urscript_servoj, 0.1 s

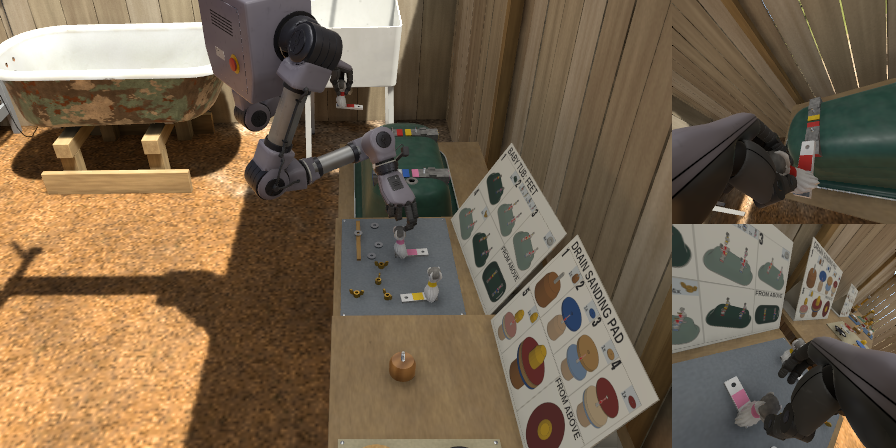R joints -29 -6 124 -42 -95 89, 209 -359 127, 0 0 -100, -9 -100 0, 51, tips 15 14 124, 23 80 126, 5 80 125, -11 40 66, -27 38 60. L joints -2 -2 126 -2 -87 -1, 434 264 212, 0 0 -100, -100 -1 0, 12, tips 15 -33 124, 21 -59 125, 5 -60 126, -12 -43 56, -28 -40 51. Torso joints 589. Base. Camera -648 -1369 1111, 43 67 -60, 83 -55 -3
servoj([-0.5108, -0.0980, 2.1556, -0.7339, -1.6497, 1.5583]) # right
rq_move(120) # right
set_thumb([0.015, 0.014, 0.124]) # right
set_index([0.023, 0.080, 0.126]) # right
set_middle([0.005, 0.080, 0.125]) # right
set_ring([-0.011, 0.040, 0.066]) # right
set_little([-0.027, 0.038, 0.060]) # right
servoj([-0.0341, -0.0397, 2.1984, -0.0379, -1.5216, -0.0149]) # left
rq_move(224) # left
set_thumb([0.015, -0.033, 0.124]) # left
set_index([0.021, -0.059, 0.125]) # left
set_middle([0.005, -0.060, 0.126]) # left
set_ring([-0.012, -0.043, 0.056]) # left
set_little([-0.028, -0.040, 0.051]) # left
set_torso([0.589])
set_base([0.000, 0.000, 0.0000])

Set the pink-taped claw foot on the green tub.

servoj([-0.5144, -0.0896, 2.0768, -0.7233, -1.5912, 1.6170]) # right
rq_move(115) # right
set_thumb([0.015, 0.013, 0.124]) # right
set_index([0.024, 0.079, 0.125]) # right
set_middle([0.005, 0.081, 0.125]) # right
set_ring([-0.011, 0.040, 0.065]) # right
servoj([-0.0313, -0.0387, 2.2011, -0.0372, -1.5261, -0.0144]) # left
rq_move(255) # left
set_thumb([0.019, -0.066, 0.108]) # left
set_index([0.019, -0.040, 0.117]) # left
set_middle([0.005, -0.038, 0.113]) # left
set_little([-0.027, -0.040, 0.051]) # left
